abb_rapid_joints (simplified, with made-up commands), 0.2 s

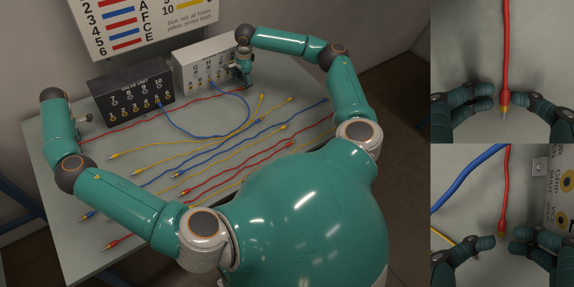R joints 100 61 -68 82 87 -94 46, 586 -251 39, 1 -8 -100, 100 -6 1, 18, tips 0 -17 128, 12 21 129, -12 15 129. L joints 101 59 -79 45 93 -83 3, 656 414 0, 3 8 -100, -100 9 -2, 20, tips 0 19 130, 12 -18 130, -12 -19 131. Torso joints 410. Base. Camera -64 307 850, 46 -31 -83, -53 -85 3
T_ROB_R: MoveAbsJ [99.9,61.1,-68.2,81.8,87.5,-93.5,46.3], v10, fine, tool0;
T_ROB_R: g_MoveTo 18.0;
T_ROB_R: Set_thumb [0.0,-17.0,127.8];
T_ROB_R: Set_index [11.5,21.4,129.4];
T_ROB_R: Set_middle [-11.5,14.8,129.4];
T_ROB_L: MoveAbsJ [100.5,59.3,-79.0,44.8,93.0,-82.9,3.0], v10, fine, tool0;
T_ROB_L: g_MoveTo 20.1;
T_ROB_L: Set_thumb [0.0,19.0,129.5];
T_ROB_L: Set_index [11.5,-17.7,130.3];
T_ROB_L: Set_middle [-11.5,-18.6,130.5];
Set_torso [409.6];
Set_base [0.0,0.0,0.0];

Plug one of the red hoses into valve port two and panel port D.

T_ROB_R: MoveAbsJ [98.3,60.2,-68.5,81.4,86.5,-92.2,51.5], v150, fine, tool0;
T_ROB_R: g_MoveTo 19.4;
T_ROB_R: Set_thumb [0.0,-19.0,129.8];
T_ROB_R: Set_index [11.5,19.4,130.4];
T_ROB_R: Set_middle [-11.5,17.8,130.4];
T_ROB_L: MoveAbsJ [100.3,59.0,-79.1,44.4,92.9,-82.7,2.9], v20, fine, tool0;
T_ROB_L: g_MoveTo 21.4;
T_ROB_L: Set_thumb [0.0,19.2,130.9];
T_ROB_L: Set_index [11.5,-19.7,132.8];
Set_base [0.2,0.0,0.0];
